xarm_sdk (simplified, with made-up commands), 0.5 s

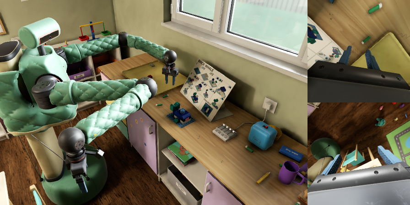R 259 -764 958, 0 0 -100, 0 -100 0, 110. L 858 8 856, 0 0 -100, -76 65 0, 43. Camera 420 -1374 1712, 18 79 -58, 97 -24 -3
right.set_servo_cartesian([258.8, -763.8, 958.5, -179.9, 0.1, 0.0])
right.set_gripper_position(850)
left.set_servo_cartesian([858.2, 8.3, 856.4, -179.8, 0.1, -130.4])
left.set_gripper_position(332)

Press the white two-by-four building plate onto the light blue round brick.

right.set_servo_cartesian([258.8, -763.7, 958.5, -179.9, 0.1, 0.0])
left.set_servo_cartesian([858.4, 136.9, 854.6, -179.8, 0.1, -117.8])
